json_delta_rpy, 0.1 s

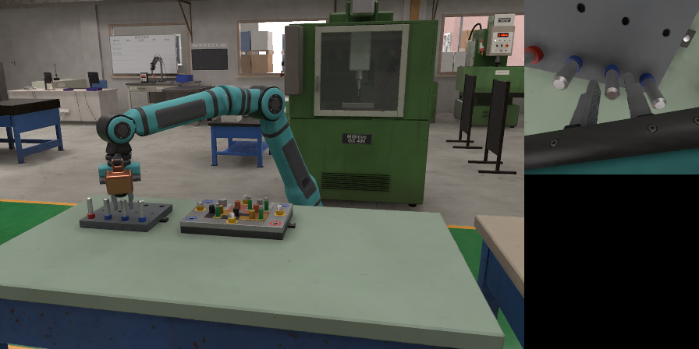R 782 -373 920, 0 0 -100, -61 79 0, 31. Camera 1772 459 1331, -90 -36 -26, -37 93 -1

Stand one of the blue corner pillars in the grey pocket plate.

{"arm": {"position": {"x": 0.0, "y": 0.1, "z": 0.0}, "grip": 0.11}}
